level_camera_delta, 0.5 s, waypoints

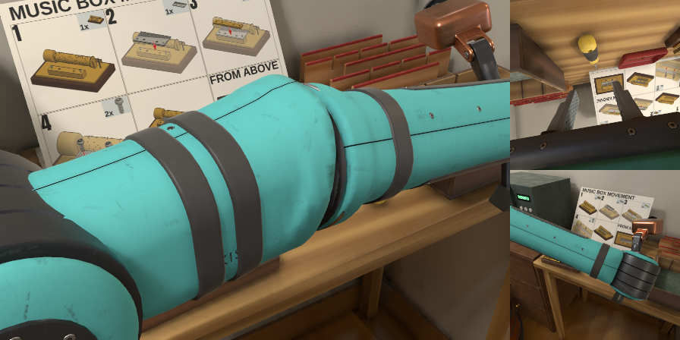R 196 405 649, -50 58 65, -79 0 -61, 52. Camera 524, -1 56 83, 100 2 0

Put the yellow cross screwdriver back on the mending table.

R514464483477501482500
